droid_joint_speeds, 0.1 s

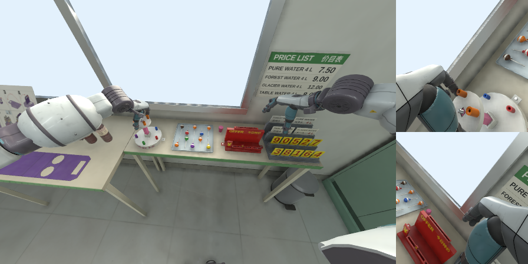R joints 61 95 -51 127 -117 44 -143, 569 -438 264, 10 2 -99, 98 15 10, 119, tips 21 -14 152, 30 130 154, 6 130 155. L joints 87 50 -77 104 44 -63 30, 780 219 164, 11 24 -96, -91 41 0, 62, tips 21 -2 153, 22 -112 155, 9 -55 79. Torso joints 509. Base. Camera 174 -12 678, 67 -10 -74, -15 -99 0

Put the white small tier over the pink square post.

[0.00, 0.00, 0.00, 0.00, 0.00, 0.00, 0.00, 0.00, 0.000, 0.000, 0.000, 0.000, 0.000, 0.000, 0.000, 0.000, 0.000, 0.00, 0.00, 0.00, 0.00, 0.00, 0.00, 0.00, 0.47, 0.000, 0.000, 0.000, 0.000, 0.000, 0.000, 0.000, 0.000, 0.000, 0.000, 0.000, 0.000, 0.00]
